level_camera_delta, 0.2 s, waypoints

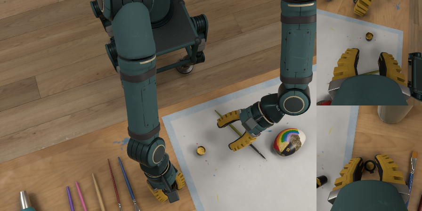R 35 895 53, 30 87 -40, -80 0 -60, 28. L 195 850 192, -64 71 -30, -42 0 91, 46. Camera 911, 0 95 31, 100 0 0

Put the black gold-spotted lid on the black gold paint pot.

R501501500500500500497 L500500500500500500499
